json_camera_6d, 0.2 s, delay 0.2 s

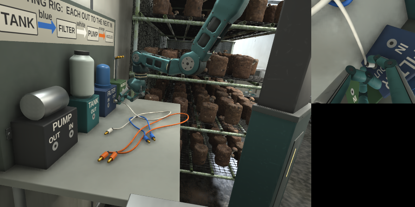R -166 -6 971, -64 71 29, -76 -65 -9, 32, tips 0 30 106, 19 11 153, -18 10 152. Base. Camera 333, 9 -95 -28
{"arm": {"position": [-0.166, -0.006, 0.971], "rotation": [-0.124, 0.274, -0.954, -0.756, -0.648, -0.088], "gripper": 0.032, "thumb": [0.000, 0.030, 0.106], "index": [0.019, 0.011, 0.153], "middle": [-0.018, 0.010, 0.152]}, "base": [0.000, 0.000, 0.000]}

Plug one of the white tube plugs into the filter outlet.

{"arm": {"position": [-0.166, -0.006, 0.971], "rotation": [-0.123, 0.274, -0.954, -0.756, -0.648, -0.089], "gripper": 0.004, "thumb": [0.000, 0.029, 0.106], "index": [-0.003, -0.002, 0.142], "middle": [0.004, -0.002, 0.142]}, "base": [0.000, 0.000, 0.000]}
